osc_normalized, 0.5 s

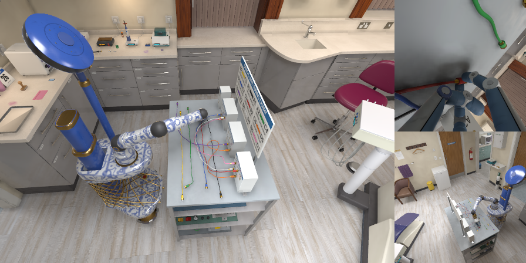R 613 300 911, 3 71 -70, 2 70 71, 19, tips 0 29 103, 12 5 147, -10 4 146. Base. Camera 496 -793 1968, 6 65 -75, 100 -7 2

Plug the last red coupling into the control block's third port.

[-0.316, -0.169, 0.218, 0.000, -0.004, -0.004, 0.96, 0.000, -0.001, 0.006, -0.002, 0.008, 0.003, 0.001, 0.005, 0.009, 0.000, 0.000, 0.000]
